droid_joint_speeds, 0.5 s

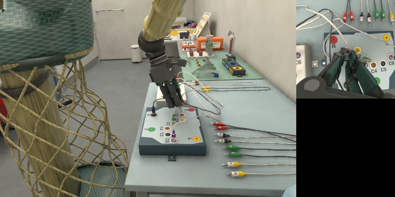R joints 105 44 28 140 -143 -66 145, 461 -267 94, 29 -19 -94, -56 -83 0, 11. Torso joints 822. Base. Camera 290 -896 424, 10 90 -43, 99 -15 -7

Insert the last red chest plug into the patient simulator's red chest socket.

[-0.01, 0.00, 0.00, -0.02, -0.01, 0.01, 0.00, 1.00, 0.000, 0.000, 0.000, 0.000]
